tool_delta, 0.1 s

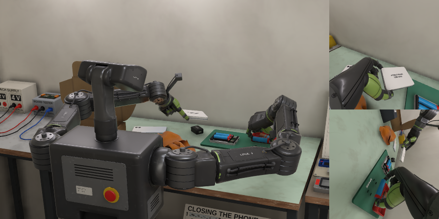R 340 752 1812, 24 82 52, -91 0 42, 40, tips 15 9 125, 15 84 126, 7 44 63, -10 41 57, -22 41 52. L 50 707 1976, 61 77 19, 30 0 -95, 46, tips 14 -5 124, 15 -88 125, 6 -45 63, -10 -43 56, -22 -42 51. Base. Camera 1607, -1 33 94, 100 3 0

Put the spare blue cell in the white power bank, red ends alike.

R498500498500500500485t501519498i502482498m500500500r499501499l500500499 L500500500500500500485t502472497i502525498m500500500r500500500l500500500 B500500500
